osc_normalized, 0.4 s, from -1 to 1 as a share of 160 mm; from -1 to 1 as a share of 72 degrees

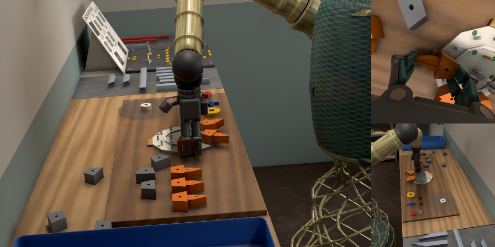R 576 184 50, 2 0 -100, 5 -100 0, 80. Camera 558 1701 704, 2 -93 -36, -100 0 -6

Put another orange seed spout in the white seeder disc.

[0.003, -0.004, -0.012, -0.003, 0.001, -0.001, -0.25]
